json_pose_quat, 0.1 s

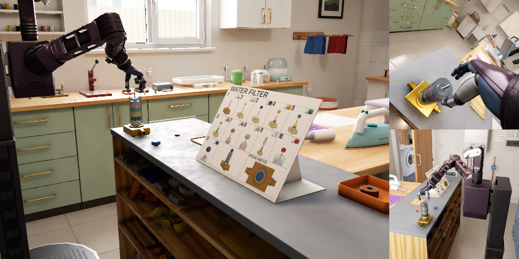R 454 -100 209, 1 1 -100, 98 18 1, 54, tips 12 6 105, 20 72 106, 5 72 106, -8 34 55, -18 33 50. Base. Camera -122 -1652 419, 48 84 -24, 87 -50 -1
{"arm": {"position": [0.454, -0.100, 0.209], "rotation": [0.001, 0.640, 0.768, 0.006], "gripper": 0.054, "thumb": [0.012, 0.006, 0.105], "index": [0.020, 0.072, 0.106], "middle": [0.005, 0.072, 0.106], "ring": [-0.008, 0.034, 0.055], "little": [-0.018, 0.033, 0.050]}, "base": [0.000, 0.000, 0.000]}

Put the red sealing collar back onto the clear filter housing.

{"arm": {"position": [0.464, -0.110, 0.234], "rotation": [0.000, 0.632, 0.775, 0.006], "gripper": 0.039, "thumb": [0.012, 0.014, 0.105], "index": [0.020, 0.065, 0.106], "middle": [0.005, 0.064, 0.106], "little": [-0.017, 0.033, 0.050]}}
